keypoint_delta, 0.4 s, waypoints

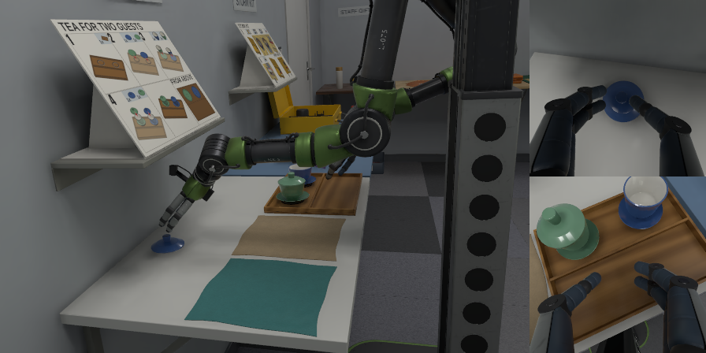R 188 423 1378, -46 83 32, 57 0 82, 46, tips 0 -32 145, 12 31 147, -12 30 147. L -272 437 1089, -66 74 -9, 9 20 98, 32, tips 0 25 146, 12 -24 147, -12 -24 147. Base. Camera 511, -2 29 96, 100 7 0

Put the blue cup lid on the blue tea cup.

R500500500502500504497500496t500500500i500500500m500500500 L483531505500501505499500496t500499500i500500500m500500500 B500500500
